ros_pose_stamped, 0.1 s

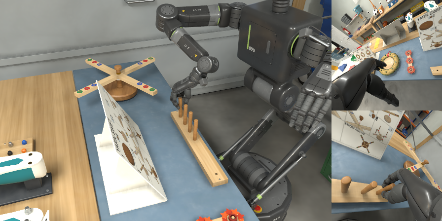R 394 -94 84, 0 1 -100, 84 -55 0, 7, tips 15 37 125, 24 58 126, 7 60 125, -10 40 62, -21 40 56. L 362 464 384, 0 0 -100, -96 -29 0, 96, tips 15 12 123, 21 -106 124, 4 -106 125, -13 -107 122, -28 -104 102. Base. Camera 990 866 852, -39 -72 -58, -88 47 0
right_pose: {position: {x: 0.3937, y: -0.0940, z: 0.0844}, orientation: {x: -0.879, y: -0.477, z: -0.001, w: 0.003}}
right_gripper: {position: 0.0075}
right_thumb: {thumb_x: 0.0153, thumb_y: 0.0366, thumb_z: 0.1245}
right_index: {index_x: 0.0244, index_y: 0.0579, index_z: 0.1256}
right_middle: {middle_x: 0.0066, middle_y: 0.0603, middle_z: 0.1254}
right_ring: {ring_x: -0.0097, ring_y: 0.0399, ring_z: 0.0616}
right_little: {little_x: -0.0208, little_y: 0.0400, little_z: 0.0556}
left_pose: {position: {x: 0.3620, y: 0.4644, z: 0.3838}, orientation: {x: -0.804, y: 0.594, z: -0.003, w: 0.000}}
left_gripper: {position: 0.0960}
left_thumb: {thumb_x: 0.0151, thumb_y: 0.0120, thumb_z: 0.1231}
left_index: {index_x: 0.0211, index_y: -0.1057, index_z: 0.1242}
left_middle: {middle_x: 0.0040, middle_y: -0.1062, middle_z: 0.1253}
left_ring: {ring_x: -0.0125, ring_y: -0.1069, ring_z: 0.1216}
left_little: {little_x: -0.0281, little_y: -0.1044, little_z: 0.1022}
base: {forward: 0.0000, left: 0.0000, turn_left: 0.000}

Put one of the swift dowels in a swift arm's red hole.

right_pose: {position: {x: 0.3939, y: -0.0940, z: 0.0847}, orientation: {x: -0.879, y: -0.477, z: -0.001, w: 0.003}}
right_gripper: {position: 0.0000}
right_thumb: {thumb_x: 0.0162, thumb_y: 0.0482, thumb_z: 0.1208}
right_index: {index_x: 0.0224, index_y: 0.0519, index_z: 0.1236}
right_middle: {middle_x: 0.0063, middle_y: 0.0549, middle_z: 0.1232}
right_ring: {ring_x: -0.0097, ring_y: 0.0399, ring_z: 0.0586}
right_little: {little_x: -0.0208, little_y: 0.0400, little_z: 0.0536}
left_pose: {position: {x: 0.3622, y: 0.4644, z: 0.3839}, orientation: {x: -0.804, y: 0.594, z: -0.002, w: 0.001}}
base: {forward: -0.0001, left: 0.0000, turn_left: 0.000}
